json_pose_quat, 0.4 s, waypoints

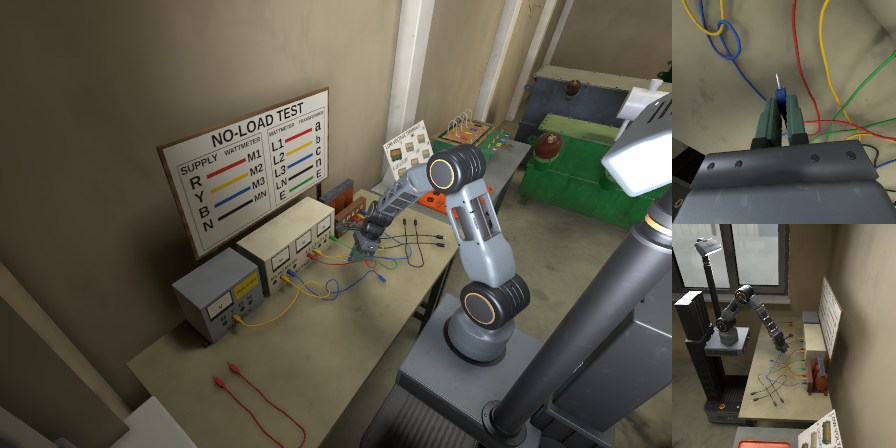R 492 -80 88, 25 27 -93, 74 -67 0, 11. Base. Camera 67 616 872, 47 -63 -62, -79 -61 2
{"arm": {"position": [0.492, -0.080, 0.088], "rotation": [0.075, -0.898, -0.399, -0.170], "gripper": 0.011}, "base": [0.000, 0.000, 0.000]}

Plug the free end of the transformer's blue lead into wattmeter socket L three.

{"arm": {"position": [0.539, -0.071, 0.093], "rotation": [0.021, -0.973, -0.133, -0.190], "gripper": 0.000}, "base": [0.000, 0.000, 0.001]}
